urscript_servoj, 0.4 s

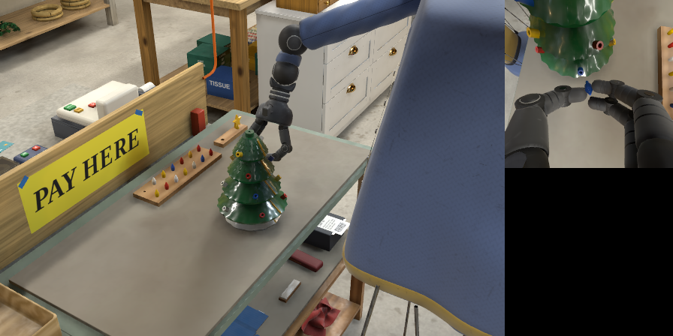R joints 70 68 -92 100 -55 15 118, 663 -400 112, 0 50 -86, 100 4 2, 3, tips 0 -14 158, 15 13 160, -15 10 160. Torso joints 864. Base. Camera -151 899 1070, 46 -70 -54, -85 -53 -3
servoj([1.2167, 1.1933, -1.6121, 1.7431, -0.9633, 0.2644, 2.0540])
rq_move(249)
set_thumb([0.000, -0.014, 0.158])
set_index([0.015, 0.013, 0.160])
set_middle([-0.015, 0.010, 0.160])
set_torso([0.864])
set_base([0.000, 0.000, 0.0000])

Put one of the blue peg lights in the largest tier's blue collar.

servoj([1.1878, 1.1871, -1.6121, 1.7578, -0.9442, 0.2444, 2.0800])
rq_move(253)
set_thumb([0.000, -0.013, 0.158])
set_index([0.015, 0.011, 0.159])
set_base([0.000, 0.000, -0.0009])
